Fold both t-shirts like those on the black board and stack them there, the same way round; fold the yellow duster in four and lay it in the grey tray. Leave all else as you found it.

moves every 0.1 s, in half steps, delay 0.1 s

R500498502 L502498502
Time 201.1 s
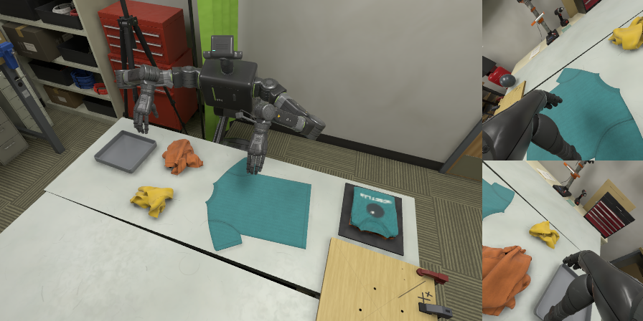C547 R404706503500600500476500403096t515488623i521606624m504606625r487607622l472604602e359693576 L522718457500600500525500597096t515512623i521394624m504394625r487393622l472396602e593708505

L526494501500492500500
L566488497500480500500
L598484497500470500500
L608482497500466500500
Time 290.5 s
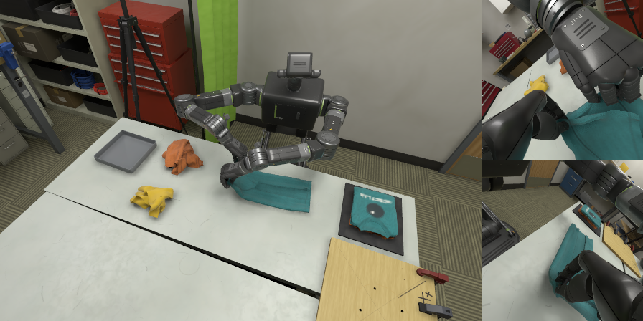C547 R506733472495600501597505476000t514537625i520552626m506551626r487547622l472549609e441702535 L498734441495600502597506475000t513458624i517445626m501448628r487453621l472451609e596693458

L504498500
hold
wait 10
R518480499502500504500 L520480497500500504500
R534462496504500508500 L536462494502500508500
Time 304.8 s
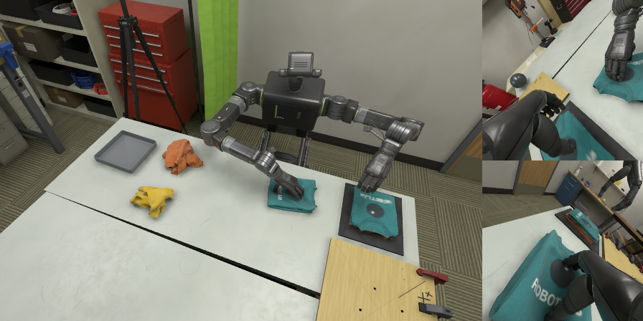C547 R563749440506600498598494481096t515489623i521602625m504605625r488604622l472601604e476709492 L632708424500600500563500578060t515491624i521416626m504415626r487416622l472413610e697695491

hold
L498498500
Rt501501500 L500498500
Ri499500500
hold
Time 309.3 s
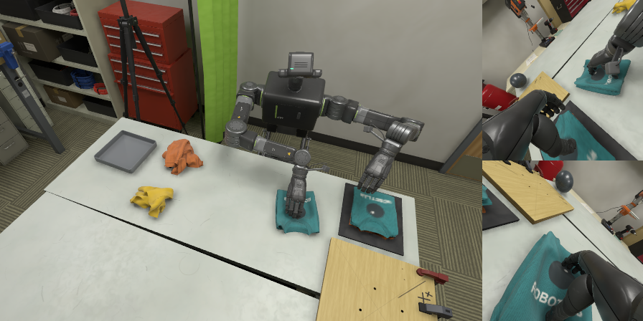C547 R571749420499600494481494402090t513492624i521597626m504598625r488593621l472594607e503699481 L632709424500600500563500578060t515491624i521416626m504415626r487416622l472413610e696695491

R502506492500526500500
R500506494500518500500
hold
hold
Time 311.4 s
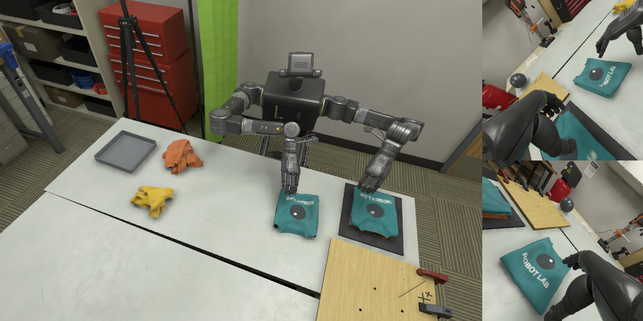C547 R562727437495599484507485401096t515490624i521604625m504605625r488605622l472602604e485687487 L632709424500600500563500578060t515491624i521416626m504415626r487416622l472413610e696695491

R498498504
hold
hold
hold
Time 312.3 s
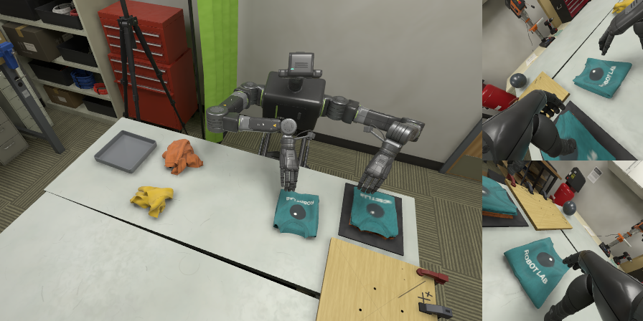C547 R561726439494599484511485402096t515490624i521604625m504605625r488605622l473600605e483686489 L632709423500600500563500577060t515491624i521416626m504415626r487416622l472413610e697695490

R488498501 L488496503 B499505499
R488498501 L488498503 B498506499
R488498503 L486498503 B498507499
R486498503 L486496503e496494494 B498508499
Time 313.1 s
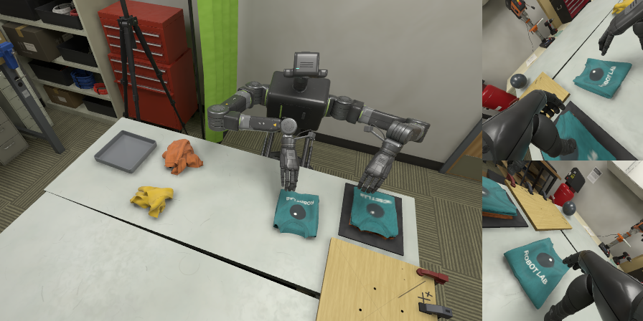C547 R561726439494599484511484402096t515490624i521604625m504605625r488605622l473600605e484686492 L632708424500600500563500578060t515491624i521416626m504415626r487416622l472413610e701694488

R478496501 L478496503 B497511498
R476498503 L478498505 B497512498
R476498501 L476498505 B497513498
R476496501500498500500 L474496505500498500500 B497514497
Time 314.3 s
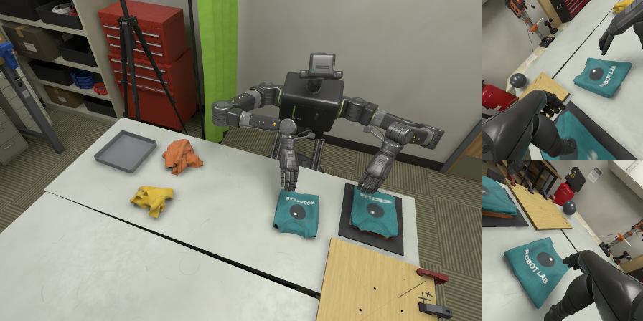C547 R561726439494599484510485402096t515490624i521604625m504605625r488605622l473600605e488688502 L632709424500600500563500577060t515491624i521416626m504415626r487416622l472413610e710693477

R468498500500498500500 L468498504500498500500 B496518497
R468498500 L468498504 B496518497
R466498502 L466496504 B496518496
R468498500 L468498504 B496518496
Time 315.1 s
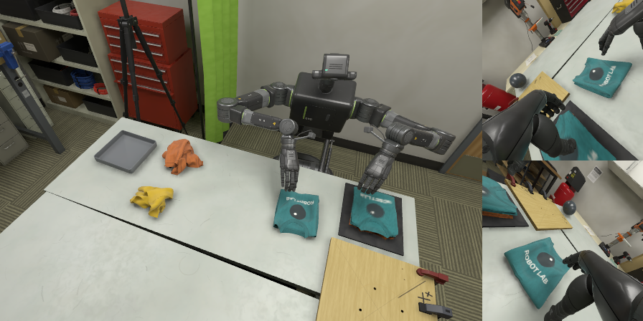C547 R561726439494599484510485402096t515490624i521604625m504605625r488605622l473600605e493690512 L632709423500600501563499577060t515491624i521416626m504415626r487416622l472413610e715691467

R468498502 L468498504 B496518497
R466500498500498500500 L468498502500498500500 B496518497
R468498500 L468498504 B496518497
R470496503 L470496507 B496517497
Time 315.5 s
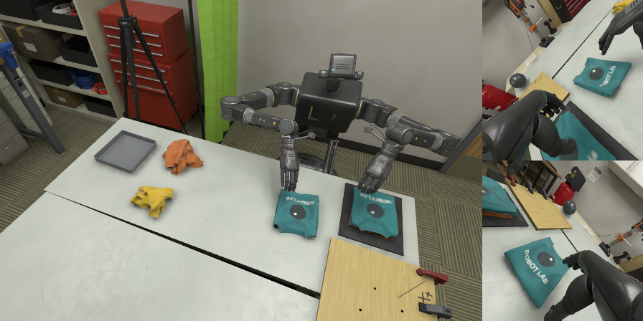C547 R561726439494599484510485402096t515490624i521604625m504605625r488605622l473600605e497691517 L632709423500600501563499577060t515491624i521416626m504415626r487416622l472413610e718689463

R470498503e487496521 L470498505 B496517497
R470498501e487496521 L472496505498498500500 B496517497
R470498501500498500500e487504519 L470496505 B496517497
R472498501e489510515 L472498503 B496516497
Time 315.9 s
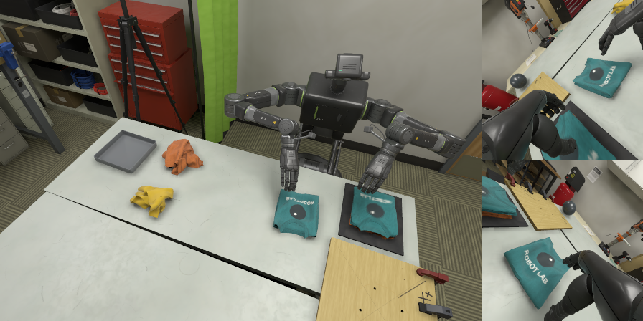C547 R561726439494599484510485402096t515490624i521604625m504605625r488605622l473600605e501691522 L632708423500600500563500577060t515491624i521416626m504415626r487416622l472413610e720688459

R472498501e489506517 L472498503 B496515497
R472496501 L474498503500498500500 B496515497
R474498503 L476498507 B496515497
R476498503500498500500 L478500505 B497514497
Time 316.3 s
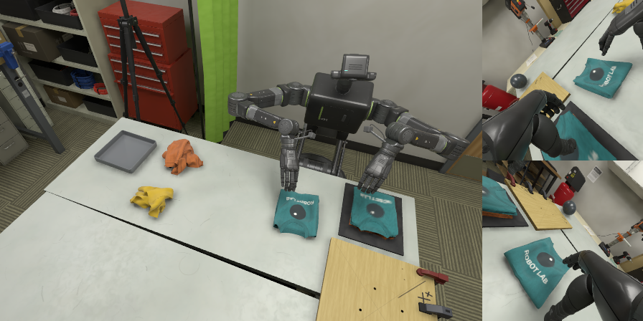C547 R561726439494599484510485402096t515490624i521604625m504605625r488605622l473600605e505692526 L632708423500600500563500577060t515491624i521416626m504415626r487416622l472413610e721687456

R478498501 L478498503 B497513498
R476498501 L476498503 B497513498
R478498501 L478498503 B497512498
R482496501 L482496505500498500500 B498511498
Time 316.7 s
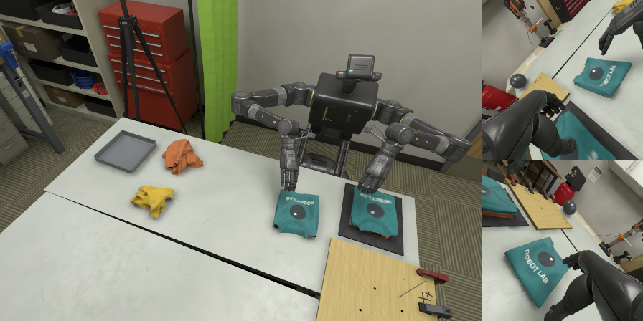C547 R561726439494599484510485402096t515490624i521604625m504605625r488605622l473600605e509693530 L632709423500600500564500577060t515491624i521416626m504415626r487416622l472413610e722686453

R482498501 L482498503 B498511498
R482498501 L482498503 B498510498
R484498501 L486498503 B497509498
R486496503498498500500 L488496503 B498508498
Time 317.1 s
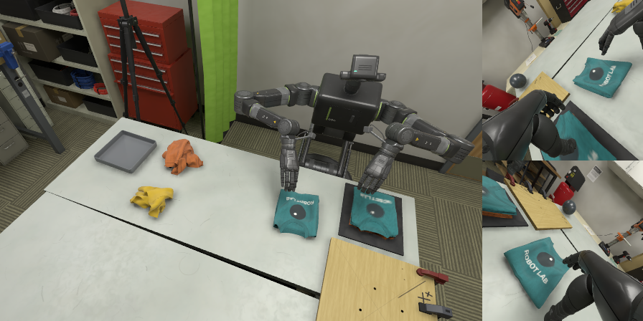C547 R561726439494599484509485402096t515490624i521604625m504605625r488605622l473600605e512693532 L632709423500600500564499577060t515491624i521416626m504415626r487416622l472413610e722686450

R488498503 L488496503 B498508498
R490498502 L488498501 B498507499
R490500500 L492500502 B498506499
R492496502 L494498504 B499505499
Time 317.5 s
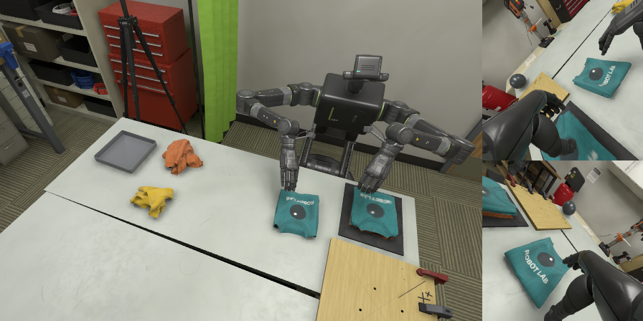C547 R561726439494598484510484402096t515490624i521604625m504605625r488605622l473600605e515694534 L632709423500600500564499577060t515491624i521416626m504415626r487416622l472413610e722685449

R494496502 L494496504 B499504499
R496498502 L494498502 B499503500
R496498502 L496498502 B500502500
hold
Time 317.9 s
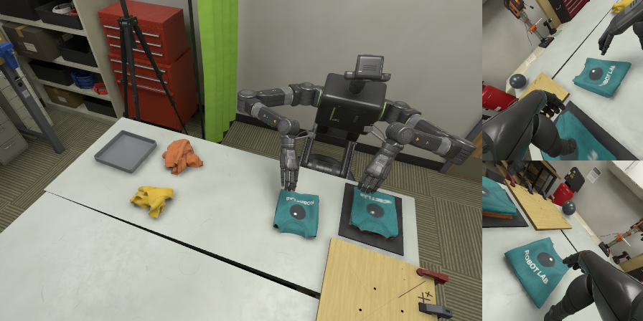C547 R561726439494598484510484402096t515490624i521604625m504605625r488605622l473600605e516694535 L632709424500600500564500577060t515491624i521416626m504415626r487416622l472413610e722685448

L500498502500498502500
hold
hold
hold
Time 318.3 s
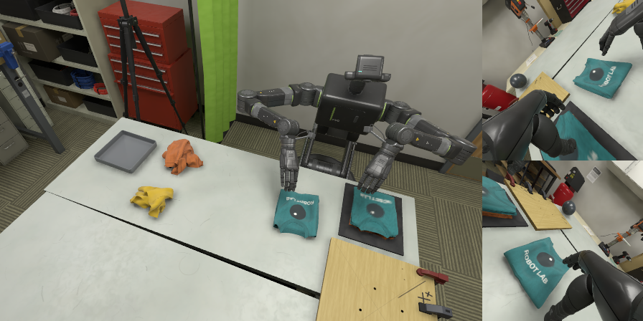C547 R561726439494598484510484402096t515490624i521604625m504605625r488605622l473600605e516694535 L632709423500600500563500577060t515491624i521416626m504415626r487416622l472413610e723685448

hold
R502500506498498500500t500505501i500497501m500496500r500497500l500496502 L476512509496502502500t500496500i500503500m500504500r500503500l500502500
R502504510498496502500t500511501i500491501m500490501r500491500l500491504 L451528518490504502500t500490500i500509500m500509500r500509500l500508500
R499506512496496502500t500513500i500489500m500487500r500488500l500488504 L435538523488506501500t500488500i500512500m500512500r500512500l500510499
R500506510496496502500t500511500i500490500m500488500r500489500l500489502 L435536523486504503500t500489500i500511500m500511500r500511500l500509499
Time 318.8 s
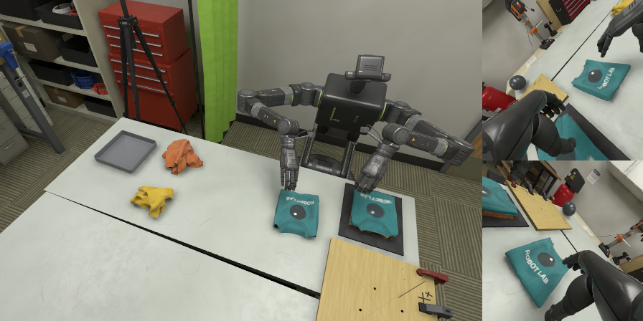C547 R561727440494598483511483402090t515495625i521600626m504600625r488601622l473595607e516695536 L627711425499600498564503577053t515487624i521419626m504419626r487419622l473417610e720686447

R501506512496496502500t500510500i500491500m500488500r500488500l500489500 L435536523488504503500t500494499i500503499m500502499r500506500l500506500
R501506512496494502500t500512500i500489500m500488500r500488500l499492499 L435536523486504503500t500501500i500502500m500502500l500502500
R501506512496494502500t500512500i500490500m500488500r500488500l499491499 L435536521488506503500t500498500i500502500m500502500r500501500l500503500e446512491
R500506510496496502500t500510500i500490500m500488500r500488500l500495500 L437536521488506503500t501491498i500506499m500505499e448512493
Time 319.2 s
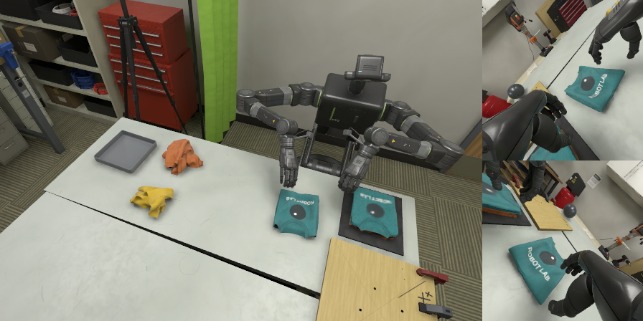C547 R561728442493598480514481403061t515509625i521586626m504584625r488585622l473579609e515696539 L614719429497599489566510574035t515477624i521428625m504427625r487429622l472426609e709689445

R501506512496496502500t500509500i500489500m500489500r500488500l500494500 L437534521488506503500t500499500i500502500m500502500e446514493
R501506512496496502500t500508500i500489500m500495500r500495500l500497500 L439538521486504503500t500496500i500503500m500502500e442520495
R502506510496494502500t500503500i500493500m500497500r500496500 L437538521486504503500t499503501i500498500m500499500e440522497
R502506510496496502500t500499500i500498500 L439536521488504503500i500499500e446520499
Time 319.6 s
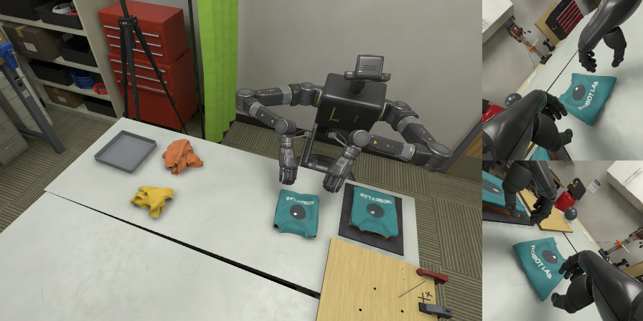C547 R561730444493597477517479404035t515522625i521572626m504571625r488572622l472572609e514697542 L601726432495598481569517570028t515474624i521432625m504431625r487430622l472428609e699692444

R502520506498498502500t500505499i500496499m500497500 L461538514492504504500
R500530500t500502500i500500499m500499500 L484538503
R502538496 L500540494
R502540496 L502540494
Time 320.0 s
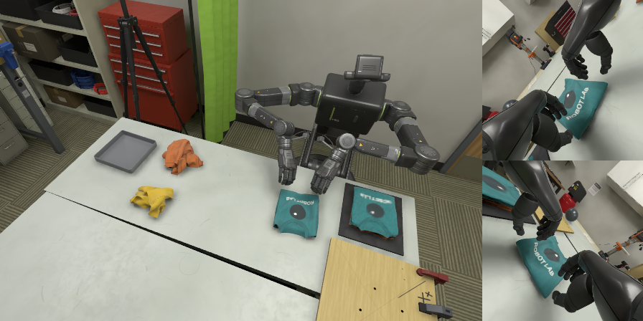C547 R560734445492597475519477405028t515525624i521568625m504569625r488570622l472572609e513699544 L592734435493597475570523568029t515475624i521431625m504430625r487430622l472428609e691696444

R500542496 L502540496
R500538496 L502538498
R502530498 L502530498
R502518500 L502520498
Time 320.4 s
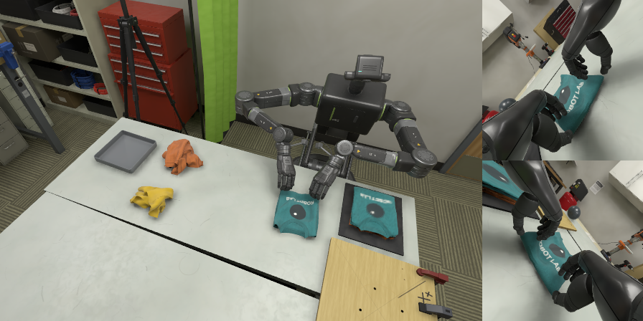C547 R560742444492597475519477405030t515524625i521570625m504569625r488570622l472572609e514702543 L592742434492597475570523568030t515475624i521431625m504430625r487430622l472428609e691701444

R502514500 L502514500
R502512500 L502512500e498502500
R502512500 L502512500
R500512500 L502512500
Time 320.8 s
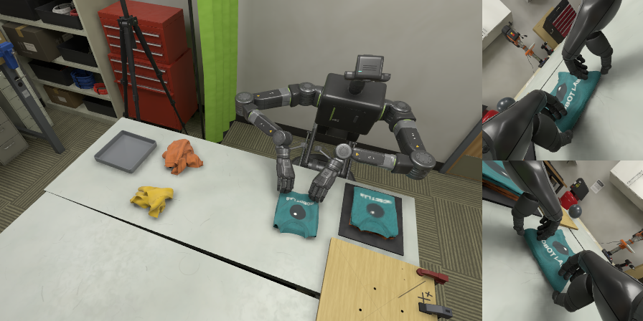C547 R560746443492597475519477405030t515524625i521570625m504569625r488570622l472572609e514704543 L592746433492597475570523568030t515475624i521431625m504430625r487430622l472428609e691703444

R502514500 L502514500
R502514500 L502514500
hold
L502504500
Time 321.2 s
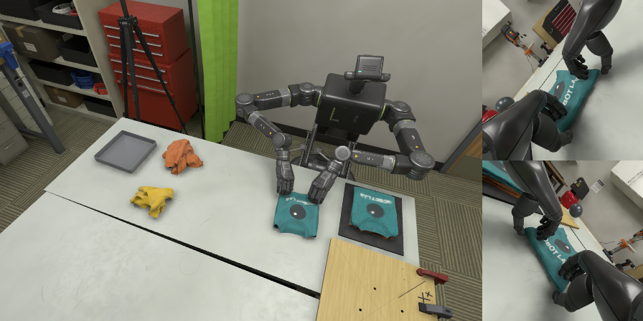C547 R560749443492597475519477405030t515524625i521570625m504569625r488570622l472572609e514706543 L592749433492597475570523568029t515475624i521431625m504430625r487430622l472428609e691704444

hold
Ri500500501 Lm501501501
Lt501501501
R500502498t500505500i500496500m500495500r500495500l500495500 Lt500497500i500504500m500505500r500506500l500505500
R500502496i500494500e500494496 L500504496t500496500m500506499
R500502494t500505500i500494500m500494500r500494500l500495500 L500504494t500496500i500504500m500506499r500506500l500505500
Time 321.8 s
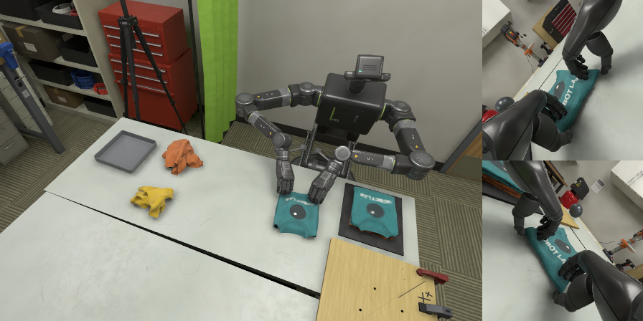C547 R560749443492597475519477405028t515525624i521569626m504568626r488569622l472571609e514706543 L592749433492597475570523568028t515475624i521432625m504432626r487431622l472429609e691705444

R500500494t501504500i500495500m500494500r500494500l500495500 L500502494t501497500i500504500m500505500r500506500l500505500
R498498494t501504500i500494500m500494500r500495500l500495500 L502500494t501497500i500504500m500505500r500506500l500505500
R498498494t500504500i500494500m500494500r500494500l500495500 L502500494t500497500i500504500m500505500r500506500l500505500
R500498494t500505500i500494500m500494500r500494500l500495500 L502500492t500496500i500504500m500505500r500506500l500505500
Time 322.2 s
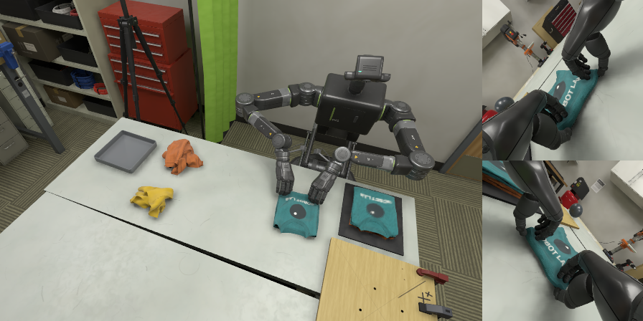C547 R560749442492597475519477405015t515531624i521562626m504561626r488561622l472564609e514705542 L592749432492597475570523567018t515470624i521437625m504438625r487440622l472437609e691705444

R500498496t500505500i500493500m500493500r500494500l500495500 L500500492t500496500i500505500m500505500r500506500l500505500
R500498496t500505500i500493499m500493499r500494500l500495500 L500500494t500495500i500505500m500506500r500506499l500505500
R498498494t500506500i500492499m500492499r500494500l501495500 L500500494t500495500i500505500m500506499r500506499l500505500
Rt500507500i500492499m501492499r500494500l501495500 Lt500494500i500505500m500507499r500506500l500505500
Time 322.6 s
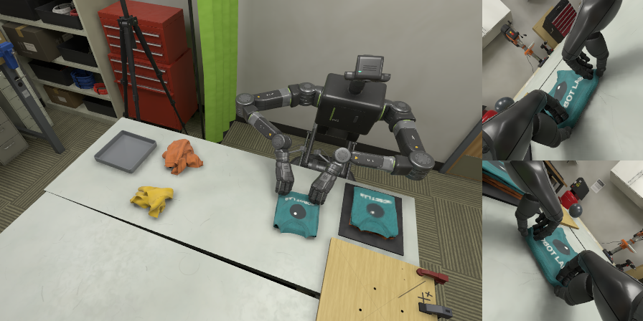C547 R560749441492597475519477405005t515535625i521556626m503555626r488554622l472558609e514705541 L591749431492597475570523567011t515468625i521442626m504442626r487447622l472443609e691705444

Rt499505499i500492498r500495499l500495500 Lt500493500i500506500m500507499l500505500
Rt500513496m501495497l500494500 Lt500497499i500507499m500507499l501505500
Rt501526490i498488495m501491495l500496500 Li500508498m500503498
Rt503537484i497483493m501489494 Lt501486496i499507497m501505497
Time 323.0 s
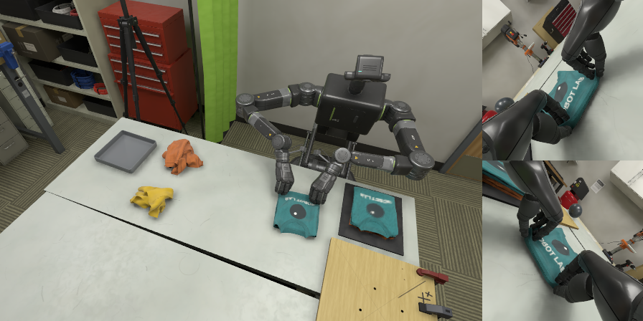C547 R559749440492597475519477405002t516534626i522550626m504551627r488548621l472551609e514705541 L591749430492596475570523567007t515468626i522445627m504446627r487452622l472449609e691705444

Rt503539483i498482492m501488494 Lt502473491i498512495m501508496l500501500
Lt503463485i498517492m501511495
Rt503538482 Lt504463483i498519491
Ri499480491 Lm501512494
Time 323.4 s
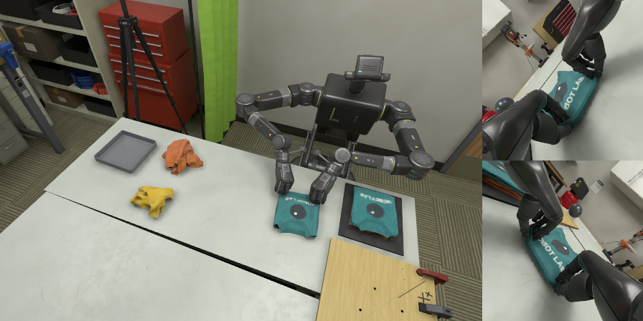C547 R559749440492597475519477405000t516537626i520551626m507552627r488547621l472549609e514705541 L591749430492596475570524567004t515465625i520446626m504446627r487452622l472451609e691705444

hold
Lt504465484
hold
R500498500 L504498498
R500484496 L502486496
R498470494 L502472492
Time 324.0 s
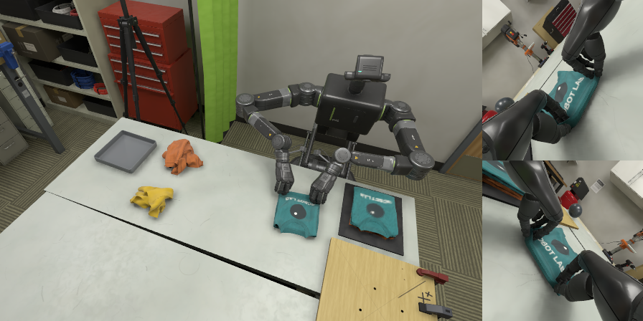C547 R559748440492597475519477405000t516537626i520552626m507552627r488547621l472549609e514705541 L591748430492596475570523567003t515464625i520445626m505446627r487453622l472451609e691705444

R498460492m498487493 L500460492
R498456494 L500456492e498472500
R498456492 L498456492
R498458492 L498458492
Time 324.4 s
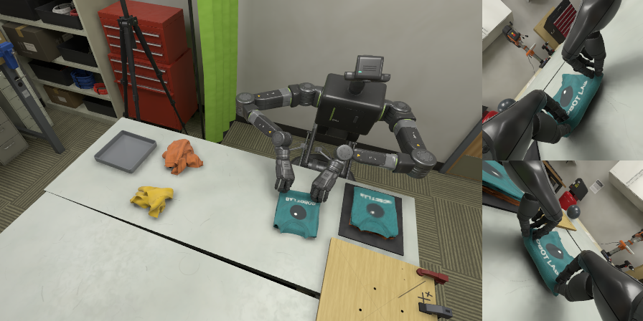C547 R559741438492597475519477405000t516537626i520551626m509552627r488547621l472549609e514702540 L591741428492597475570523568003t515464625i520445626m505446627r487453622l472451609e691701443

R500458492 L498458492
R500458492 L500458492
R498458492 L500458492
R498462492 L500462494
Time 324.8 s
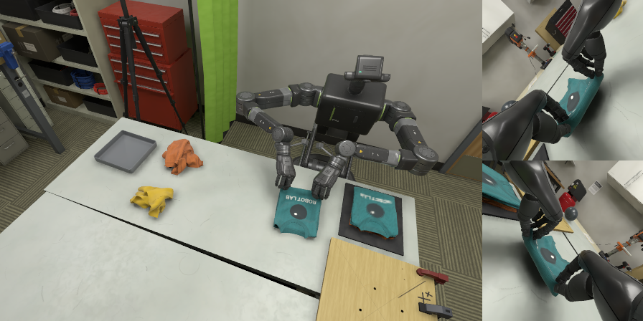C547 R558734436492597475519477405000t516537626i520551626m509552627r488547621l472549609e515699538 L590734426492597475570523568003t515464625i520445626m505446627r487453622l472451609e690697444

R500474496 L500476496
L502490498
hold
hold
hold
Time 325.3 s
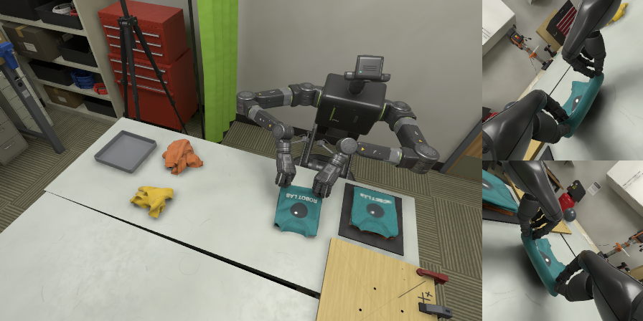C547 R558730435492597475519477405000t516537626i520551626m509552627r488547621l472549609e515698537 L590730425492597475570523568003t515464625i520445626m505446627r487453622l472451609e690694444

hold
R504498500 L504498500
R506498500 L506498500
hold
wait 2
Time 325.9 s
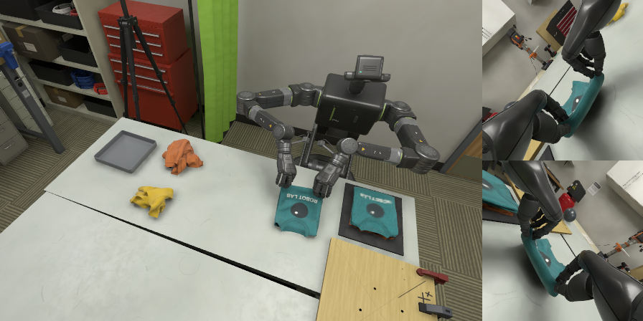C547 R558730435492597475519477405000t516537626i520551626m509552627r488547621l472549609e515698537 L590730425492597475570523568003t515464625i520445626m505446627r487453622l472451609e690694444

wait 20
R498480490e504486490 L500480490
R495460480 L497460480
R493446472 L493446472
R493450472 L493450474
R493450472 L493450472e486470505
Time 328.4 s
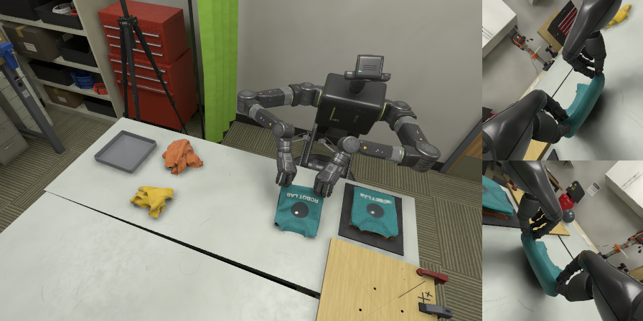C547 R557724432492597475519477405000t516537626i520551626m509552627r488547621l472549609e516694534 L589724422492597475570523568003t515464625i520445626m505446627r487453622l472451609e689692444

R493448472 L493448472
R493448474 L493450472
R493448472 L493450474
R493454472 L493454474
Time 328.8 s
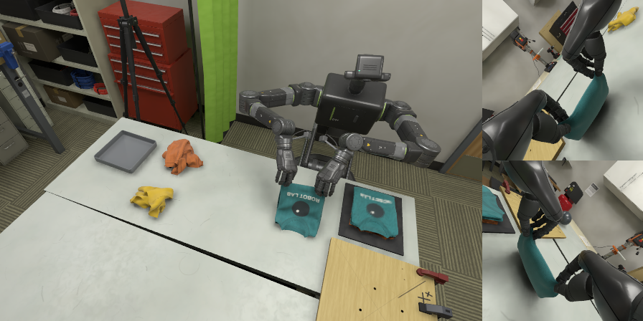C547 R555715426492597475519477405000t516537626i520551626m509552627r488547621l472549609e519691529 L587715416492597475570523568003t515464625i520445626m505446627r487453622l472451609e687686445

R495456474 L495456474
R495458476 L495460474
R495458474 L495458474
R493460474 L495458474
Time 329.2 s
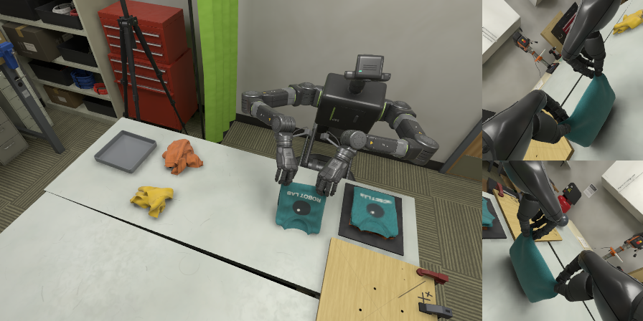C547 R554707420492597475519477405000t516537626i520551626m509552627r488547621l472549609e522688524 L585707411492597475570523568003t515464625i520445626m505446627r487453622l472451609e684683446

R493460474 L495458474
R495458476e521476473 L495460476
R497458476 L497460476
R505460482 L505462480
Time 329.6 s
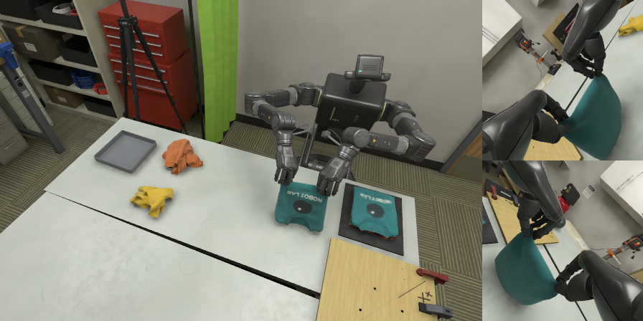C547 R552699415492597476519477405000t516537626i520551626m509552627r488547621l472549609e525684519 L584699405492597475570523568003t515464625i520445626m505446627r487453622l472451609e680680448

R513464487 L513462487
R518466491 L518466491e502482504
R520466491 L520466491
R518464493 L520466491
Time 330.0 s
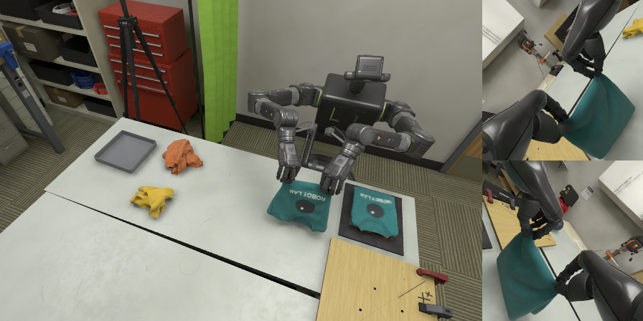C547 R553692412492597475519477405000t516537626i520551626m509552627r488547621l472549609e529680515 L585692402492597475570523567003t515464625i520445626m505446627r487453622l472451609e679677449

R518464491 L520464491
R518466491 L518466491
R518468491 L518468491
R512478497 L512478497
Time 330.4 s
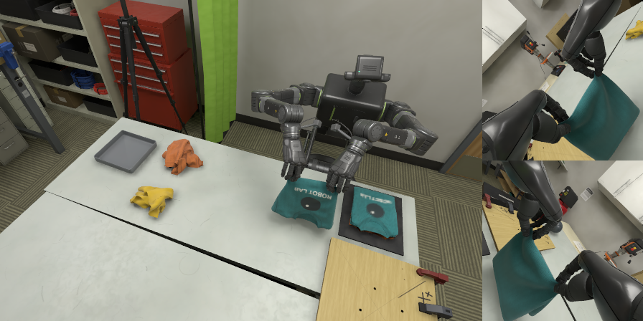C547 R556686409492597475519477405000t516537626i520551626m509552627r488547621l472549609e533677512 L588686400492597475570523568003t515464625i520445626m505446627r487453622l472451609e680674450

hold
R502496502
L502498502
hold
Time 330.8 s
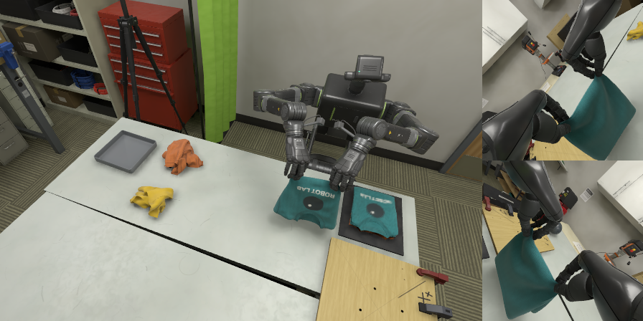C547 R558684409492597475519477405000t516537626i520551626m509552627r488547621l472549609e534675511 L590684399492597475570523568003t515464625i520445626m505446627r487453622l472451609e680673450

hold
hold
hold
hold
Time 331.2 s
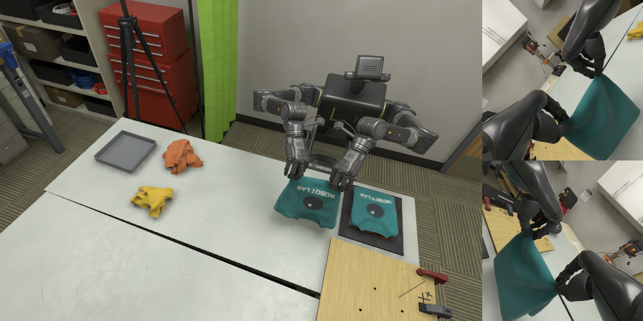C547 R558683409492597475519477405000t516537626i520551626m509552627r488547621l472549609e534675511 L590684399492597475570523568003t515464625i520445626m505446627r487453622l472451609e680673450

hold
hold
hold
hold
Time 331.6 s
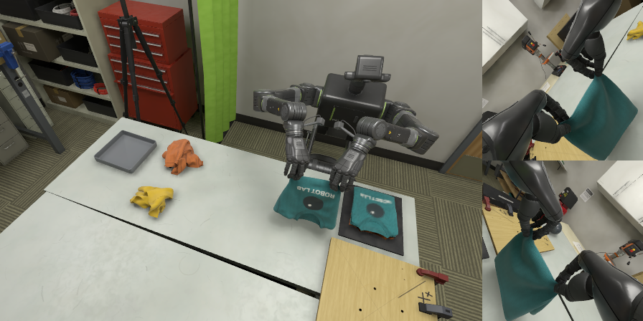C547 R558684409492597475519477405000t516537626i520551626m509552627r488547621l472549609e534675511 L590684399492597475570523568003t515464625i520446626m505446627r487453622l472451609e680673450

R516494497 L516496497
R530492493 L530492493
R541490490 L541490490
R541490490 L543490490
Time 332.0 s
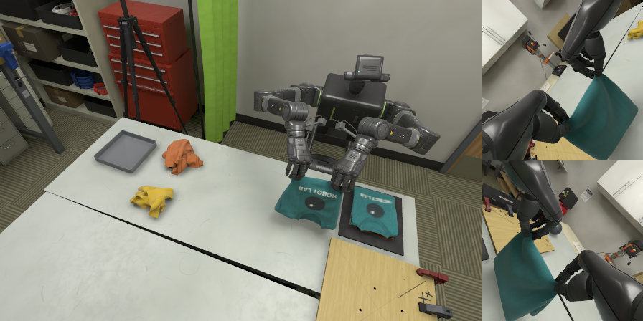C547 R560683408492597475519477405000t516537626i520551626m509552627r488547621l472549609e535675510 L592683398492597475570523567003t515464625i520445626m505446627r487453622l472451609e682673450

R539490490e523486485 L539492490
R539492490 L539492490
R539490490 L539490490
R541492490 L541490490
